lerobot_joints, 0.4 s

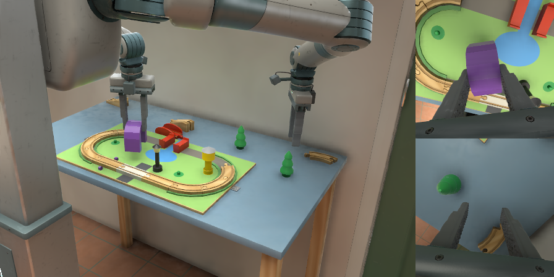R joints 78 48 -107 85 -96 64 -81, 623 -373 94, -1 0 -100, 86 51 -1, 56. L joints 69 26 -106 128 59 -83 -48, 375 71 114, 0 0 -100, 42 -91 0, 49. Torso joints 866. Base. Camera -573 -768 678, 77 46 -43, 52 -85 2
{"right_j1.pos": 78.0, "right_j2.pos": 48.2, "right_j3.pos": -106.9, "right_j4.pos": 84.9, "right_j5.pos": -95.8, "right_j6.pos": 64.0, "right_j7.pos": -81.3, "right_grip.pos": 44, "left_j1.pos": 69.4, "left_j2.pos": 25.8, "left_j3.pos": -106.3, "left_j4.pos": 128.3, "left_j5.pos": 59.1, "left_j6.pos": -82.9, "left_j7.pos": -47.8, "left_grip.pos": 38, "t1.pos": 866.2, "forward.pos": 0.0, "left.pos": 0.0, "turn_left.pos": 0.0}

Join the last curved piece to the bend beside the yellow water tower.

{"right_j1.pos": 71.9, "right_j2.pos": 40.0, "right_j3.pos": -102.7, "right_j4.pos": 55.5, "right_j5.pos": -87.8, "right_j6.pos": 62.0, "right_j7.pos": -80.3, "right_grip.pos": 44, "left_j1.pos": 67.0, "left_j2.pos": 26.0, "left_j3.pos": -115.4, "left_j4.pos": 139.1, "left_j5.pos": 49.5, "left_j6.pos": -84.4, "left_j7.pos": -56.5, "left_grip.pos": 30, "t1.pos": 866.3, "forward.pos": 0.2, "left.pos": 0.0, "turn_left.pos": 0.0}
